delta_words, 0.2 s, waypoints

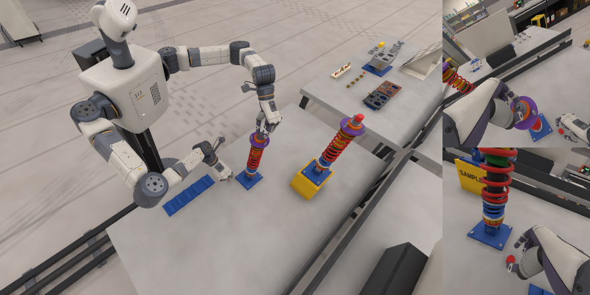R 62 931 527, 26 94 22, 65 -1 -76, 21, tips 15 22 124, 15 72 125, 6 43 74, -10 40 66, -21 39 60. L 178 618 540, -20 97 -14, -60 -1 80, 7, tips 15 -31 124, 15 -64 125, 6 -43 67, -9 -40 60, -21 -39 54. Base. Camera 987, 2 80 60, 100 -3 0

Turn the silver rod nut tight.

R near 1 tipaway 0 open 1t500499500i500500500m500500499r500500500l501500500 L near 1 cw 48 close 7t501488496i502512496m500500497r499499497l500499498 B500500500
